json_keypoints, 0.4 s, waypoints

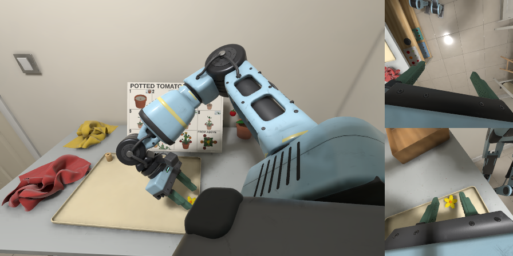R 324 -318 53, -68 -20 -71, -28 96 0, 49. L 412 339 412, 0 0 -100, 0 100 0, 110. Base. Head -60 32. Camera 176 -78 459, 42 -74 -53, -87 -50 0
{"right": {"points": [405.6, -293.8, 137.6, 333.7, -351.1, 53.0, 314.3, -284.6, 52.8]}, "left": {"points": [411.7, 339.3, 531.6, 412.1, 404.3, 411.6, 412.1, 274.3, 411.7]}, "base": [0.0, 0.0, 0.000], "head": [-1.048, 0.557]}

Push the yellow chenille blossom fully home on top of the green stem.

{"right": {"points": [405.7, -295.4, 111.3, 333.5, -352.0, 26.5, 314.6, -285.4, 26.4]}, "left": {"points": [412.1, 339.4, 531.4, 412.4, 404.4, 411.4, 412.5, 274.4, 411.4]}}
